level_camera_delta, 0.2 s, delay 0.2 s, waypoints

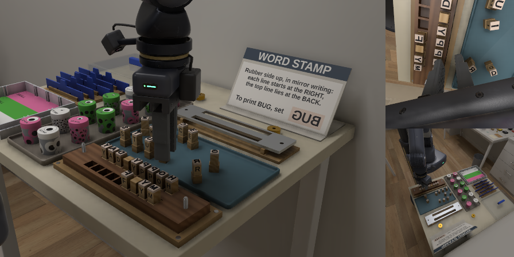R -36 260 508, -1 100 -1, 25 1 97, 19. Base. Camera 333, 0 41 91, 100 -1 0

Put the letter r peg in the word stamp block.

R545510521501450500500 B500500500
